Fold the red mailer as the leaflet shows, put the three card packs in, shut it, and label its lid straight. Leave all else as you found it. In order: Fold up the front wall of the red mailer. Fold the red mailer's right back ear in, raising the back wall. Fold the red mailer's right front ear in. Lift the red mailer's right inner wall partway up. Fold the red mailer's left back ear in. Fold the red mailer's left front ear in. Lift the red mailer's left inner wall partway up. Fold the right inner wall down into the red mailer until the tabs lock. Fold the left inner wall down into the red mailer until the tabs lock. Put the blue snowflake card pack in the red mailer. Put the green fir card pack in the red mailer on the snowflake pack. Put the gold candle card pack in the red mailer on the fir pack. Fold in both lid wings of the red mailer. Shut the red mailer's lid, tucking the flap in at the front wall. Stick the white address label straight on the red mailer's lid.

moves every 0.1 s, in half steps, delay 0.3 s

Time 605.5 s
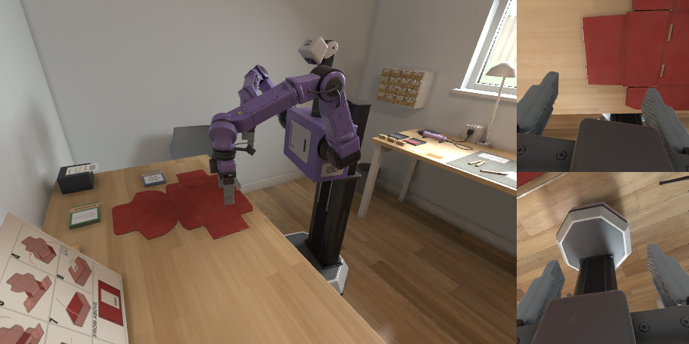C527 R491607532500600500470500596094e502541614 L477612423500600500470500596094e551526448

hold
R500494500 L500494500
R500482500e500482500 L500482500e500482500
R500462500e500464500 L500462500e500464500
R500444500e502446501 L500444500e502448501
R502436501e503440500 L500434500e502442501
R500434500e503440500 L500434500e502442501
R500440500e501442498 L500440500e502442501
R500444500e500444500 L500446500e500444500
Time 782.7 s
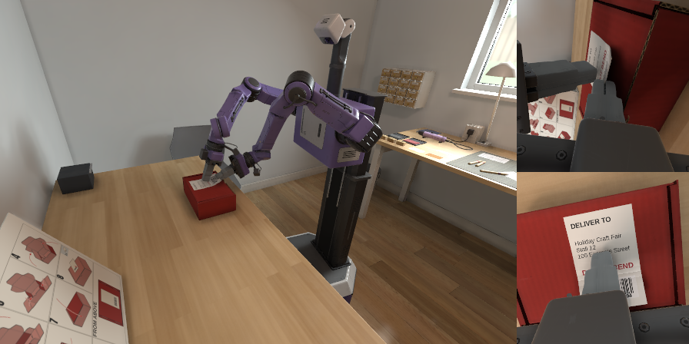C527 R452625469472595485453500588000e492549554 L462625475418536456532593517000e534533465

hold
L500490500499500502514
L502484501
L511486506
L523488512
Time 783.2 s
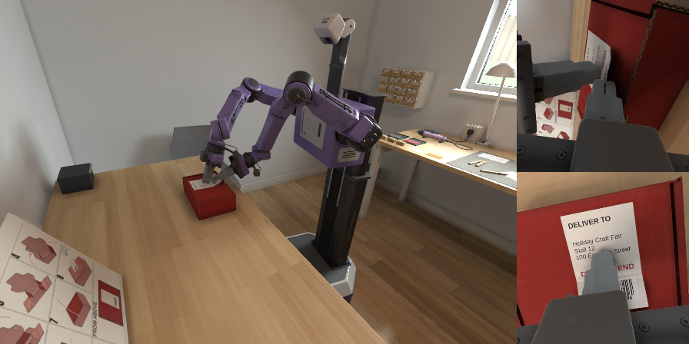C527 R452627469472595485453500588000e492550554 L462625475418537456532593517000e534533465

R498506499 L542488521
R498504499 L557486531500500500523
R498488499 L570478530
R504474501 L576472522
R532470517e501466528 L569464502
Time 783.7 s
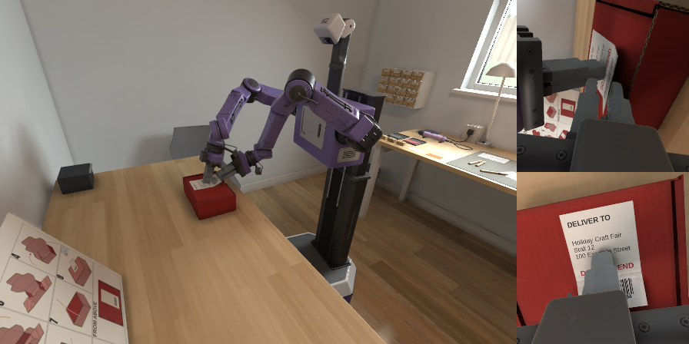C527 R452627470474596486453500588000e491550554 L464623476418535456531594517014e536531466

R563480533 L560456483501500498500
R563500533 L553456470
R540516523 L548456466
R516524509 L544458465e543460460
R503530502 L539458465
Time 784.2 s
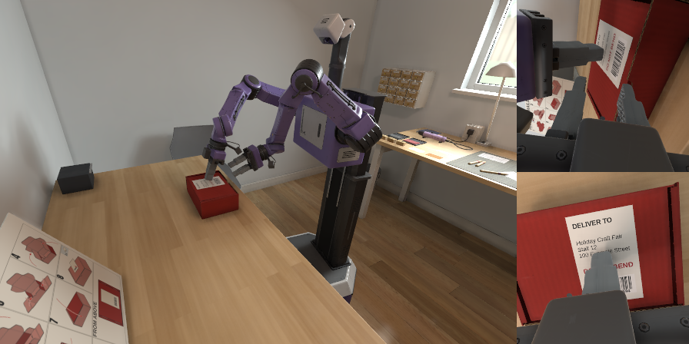C527 R454624471473595486453500588000e492546557 L476618479417535456531593517037e542524468

R499530502 L528464473
R498518499
R498480499
R496454505499500502540
R485416526499500502540e504464541
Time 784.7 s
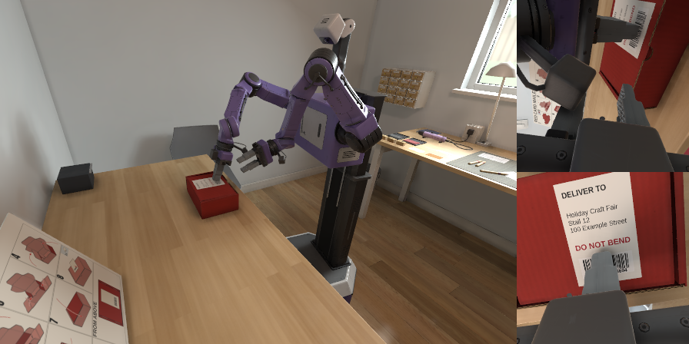C527 R461628474474596486453500588000e492545559 L486609472418536456532593517037e550515460

R477390558500500500540e504454571
R463386595500500500510e502454604
R458402616e505460616
R466438595e503476592
R481468556
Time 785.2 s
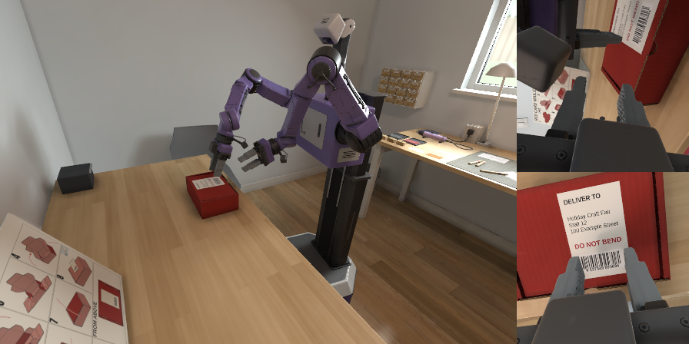C527 R459617477472595485453500588046e492540564 L487608471418536456532593517037e551515460

L501500498
hold
hold
hold
hold
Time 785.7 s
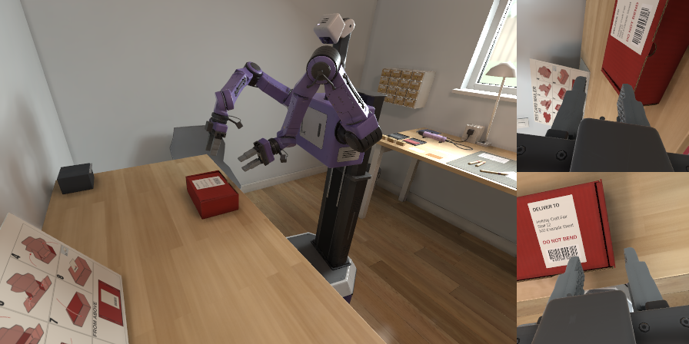C527 R454605493473595485453500588047e493535579 L487608472418536456532593517037e551515460

hold
R500500500
hold
hold
hold
